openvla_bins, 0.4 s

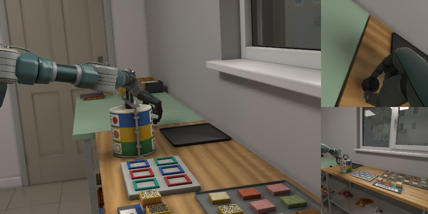R -30 55 1847, 7 98 18, 100 -7 1, 14, tips 15 26 124, 15 67 125, 7 44 65, -10 41 58, -21 40 53. Base. Camera 1272, -7 -98 -18

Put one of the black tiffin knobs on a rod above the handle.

126 100 123 128 128 128 1 128 128 128 128 128 128 128 129 127 128 128 128 128 129 127 128 128 128
